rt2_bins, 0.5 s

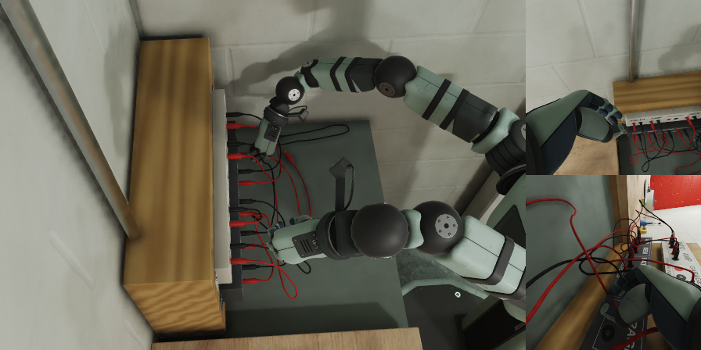R 628 -382 144, 56 -6 -83, 10 99 0, 0, tips 15 30 90, 16 45 92, 5 36 60, -8 34 54. L 585 26 587, 4 -61 -79, -92 -33 20, 9, tips 13 -29 105, 18 -50 105, 3 -50 105, -10 -51 102. Base. Camera 639 380 1363, -2 -50 -87, -100 6 -1

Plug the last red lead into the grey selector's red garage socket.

0 134 128 130 128 128 128 254 128 130 126 129 126 125 128 128 125 128 128 127 127 128 128 128 128 128 227 128 128 128 128 128 128 128 128 128 128 128 128 128 128 128
